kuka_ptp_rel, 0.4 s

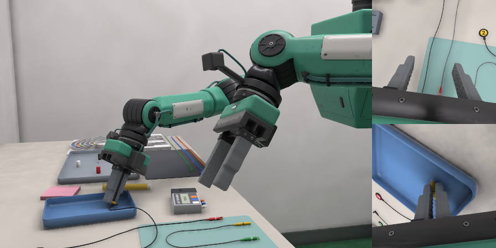R joints 69 -20 -65 33 -128 59 90, 744 256 19, 33 39 -86, -57 -65 -51, 6. L joints 37 85 -38 117 -127 75 42, 550 548 148, 50 32 -80, 21 -95 -25, 59. Torso joints 585. Camera 616 1059 306, -5 -99 -15, -100 5 -1

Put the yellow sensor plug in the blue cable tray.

R: PTP_REL {A1 0.58, A2 2.95, A3 -0.34, A4 7.42, A5 -0.39, A6 3.97, A7 3.65}
R: GRIP(18.7)
L: PTP_REL {A1 0.03, A2 0.04, A3 0.03, A4 0.15, A5 -0.02, A6 0.09, A7 0.08}
